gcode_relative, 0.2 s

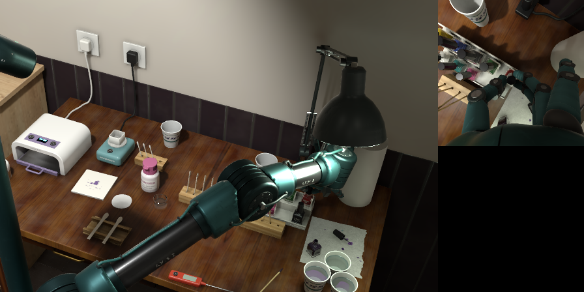R 788 273 104, 10 42 -90, 97 -22 0, 9, tips 0 -16 144, 35 88 141, 12 12 147, -12 11 146, -35 89 140. Camera -64 -776 1299, 36 69 -63, 91 -41 6

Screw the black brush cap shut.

G91 G1 X-0.1 Y0.4 Z-2.5 A-0.3 B0.1 C-7.6 S0.0
M100 (thumb) 0.0 3.0 -1.5
M100 (middle) 0.0 -2.8 -1.1
M100 (ring) 0.0 -1.6 -0.9
